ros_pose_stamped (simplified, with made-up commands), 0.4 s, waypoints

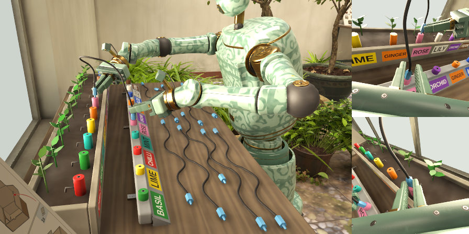R 727 170 126, 56 69 -46, 77 -64 0, 12. L 607 285 91, 82 -46 -34, -50 -87 -1, 20. Base. Camera 647 1224 437, -17 -91 -37, -98 18 1
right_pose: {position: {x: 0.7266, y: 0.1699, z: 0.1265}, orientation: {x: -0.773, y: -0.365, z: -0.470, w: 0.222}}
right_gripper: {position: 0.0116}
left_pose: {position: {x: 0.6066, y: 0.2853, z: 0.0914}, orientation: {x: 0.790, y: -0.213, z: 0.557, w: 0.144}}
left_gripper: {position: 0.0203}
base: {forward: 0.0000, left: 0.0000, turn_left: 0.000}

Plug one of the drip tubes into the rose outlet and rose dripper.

right_pose: {position: {x: 0.7270, y: 0.1691, z: 0.1241}, orientation: {x: -0.775, y: -0.365, z: -0.467, w: 0.220}}
right_gripper: {position: 0.0000}
left_pose: {position: {x: 0.6084, y: 0.2846, z: 0.0915}, orientation: {x: 0.790, y: -0.214, z: 0.557, w: 0.144}}
base: {forward: -0.0001, left: 0.0000, turn_left: 0.000}
